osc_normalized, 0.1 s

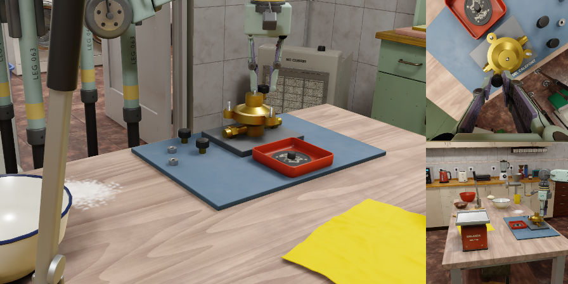R 655 97 112, 0 0 -100, -69 -73 0, 22. Camera 1341 -631 371, -70 61 -36, 65 76 2

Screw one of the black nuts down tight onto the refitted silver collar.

[0.000, 0.000, 0.000, 0.000, 0.000, -0.332, 0.71]
